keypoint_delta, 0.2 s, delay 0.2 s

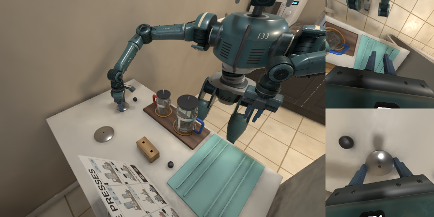R -249 610 678, 0 100 1, 6 1 -100, 76. L 344 423 401, 0 100 1, 81 0 -59, 22. Base. Camera 1424, 0 68 73, 100 0 0

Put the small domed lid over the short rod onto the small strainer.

R504471499501500494500500504 L500500500 B500500500
